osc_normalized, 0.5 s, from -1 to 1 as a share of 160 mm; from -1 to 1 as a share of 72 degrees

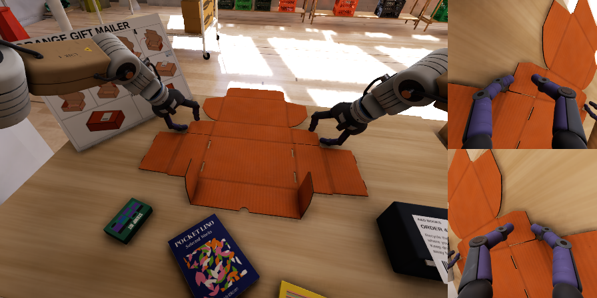R 647 -191 25, 42 33 -84, -42 -76 -50, 29, tips 0 -23 146, 0 22 147. L 648 203 25, 43 -34 -84, 41 -75 51, 30, tips 0 24 146, 0 -22 146. Base. Head 9 44. Camera 113 12 445, 71 11 -70, 15 -99 0

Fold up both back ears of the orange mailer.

[0.001, 0.048, 0.023, 0.000, 0.000, 0.000, 0.53, 0.000, 0.000, 0.000, 0.000, 0.000, 0.000, 0.005, -0.045, 0.027, 0.000, 0.000, 0.000, 0.51, 0.000, 0.000, 0.000, 0.000, -0.007, 0.005, 0.000, 0.000, 0.000, 0.000, 0.000]
